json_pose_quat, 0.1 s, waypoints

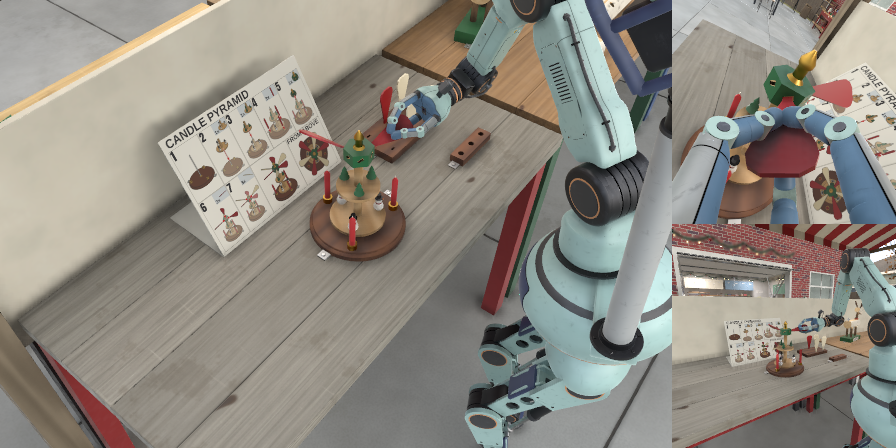R 415 -102 244, 53 83 -18, 84 -54 -1, 2, tips 0 -8 146, 7 2 145, -9 6 147. Base. Camera 165 963 1149, 23 -63 -74, -94 -33 -1
{"arm": {"position": [0.415, -0.102, 0.244], "rotation": [0.310, -0.676, -0.365, -0.560], "gripper": 0.002, "thumb": [0.000, -0.008, 0.146], "index": [0.007, 0.002, 0.145], "middle": [-0.009, 0.006, 0.147]}, "base": [0.000, 0.000, 0.000]}

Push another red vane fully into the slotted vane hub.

{"arm": {"position": [0.416, -0.102, 0.245], "rotation": [0.311, -0.675, -0.366, -0.560], "gripper": 0.020, "thumb": [0.000, -0.019, 0.146], "index": [0.018, 0.009, 0.146], "middle": [-0.019, 0.012, 0.146]}}
